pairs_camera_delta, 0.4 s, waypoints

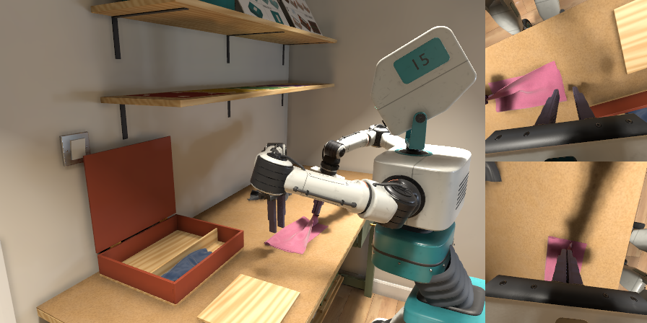R 291 196 1383, -21 93 30, 77 34 -53, 2. L 116 219 1178, 5 96 28, -66 24 -71, 35. Base. Camera 596, -1 -97 -25

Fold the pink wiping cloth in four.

R: position x=+17 y=+19 z=+0 rotation rx=+2.8 ry=-1.0 rz=+3.3 grip=+1 | L: position x=+0 y=+0 z=+0 | base forward=+0 left=+0 turn_left=+0.0
